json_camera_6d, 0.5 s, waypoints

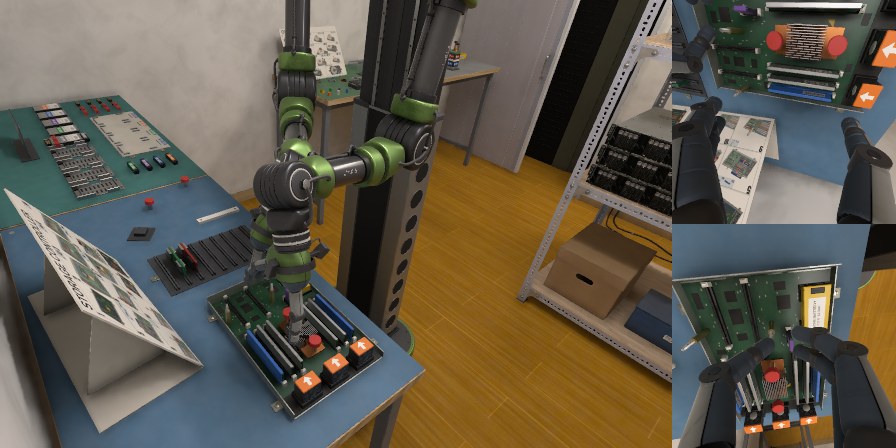R -132 104 910, 0 79 61, 77 -39 51, 19, tips 0 -19 145, 12 17 146, -12 17 146. L -114 146 744, -33 71 62, 57 68 -46, 126, tips 0 75 145, 12 -74 147, -12 -74 146. Base. Camera 702, 7 -82 -57
{"right": {"position": [-0.132, 0.104, 0.910], "rotation": [-0.640, -0.471, 0.608, 0.768, -0.392, 0.506], "gripper": 0.019, "thumb": [0.000, -0.019, 0.145], "index": [0.012, 0.017, 0.146], "middle": [-0.012, 0.017, 0.146]}, "left": {"position": [-0.114, 0.146, 0.744], "rotation": [0.751, -0.200, 0.629, 0.569, 0.679, -0.464], "gripper": 0.126, "thumb": [0.000, 0.075, 0.145], "index": [0.012, -0.074, 0.147], "middle": [-0.012, -0.074, 0.146]}, "base": [0.000, 0.000, 0.000]}

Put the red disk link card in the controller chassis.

{"right": {"position": [-0.329, 0.024, 0.976], "rotation": [-0.640, -0.473, 0.606, 0.766, -0.335, 0.548], "gripper": 0.020, "thumb": [0.000, -0.020, 0.146], "index": [0.012, 0.019, 0.147], "middle": [-0.012, 0.019, 0.147]}, "left": {"position": [-0.115, 0.146, 0.744], "rotation": [0.751, -0.200, 0.629, 0.569, 0.678, -0.464], "gripper": 0.126, "thumb": [0.000, 0.074, 0.146], "index": [0.012, -0.074, 0.146], "middle": [-0.012, -0.074, 0.146]}, "base": [0.000, 0.000, 0.000]}
